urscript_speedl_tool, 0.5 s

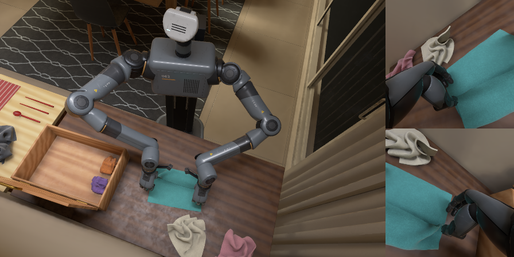R -104 1204 313, 13 94 31, -37 33 -87, 34, tips 17 21 124, 26 72 125, 6 72 125, -15 72 121. L 115 1212 260, 5 94 34, 15 -34 93, 34, tips 17 -22 123, 26 -71 124, 6 -72 124, -15 -72 121. Base. Camera 2074, 7 89 45, 100 -8 0

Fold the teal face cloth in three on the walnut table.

speedl(in_tool([0.016, 0.017, -0.050, -0.33, -0.05, -0.21]), a=5) # right
rq_move(165) # right
set_thumb([0.000, 0.000, 0.000]) # right
set_index([0.000, 0.000, 0.000]) # right
set_middle([0.000, 0.000, 0.000]) # right
set_ring([0.000, 0.000, 0.000]) # right
speedl(in_tool([-0.002, -0.016, -0.050, 0.33, -0.01, 0.00]), a=5) # left
rq_move(165) # left
set_thumb([0.000, 0.000, 0.000]) # left
set_index([0.000, 0.000, 0.000]) # left
set_middle([0.000, 0.000, 0.000]) # left
set_ring([0.000, 0.000, 0.000]) # left
set_base([0.000, 0.000, 0.000])
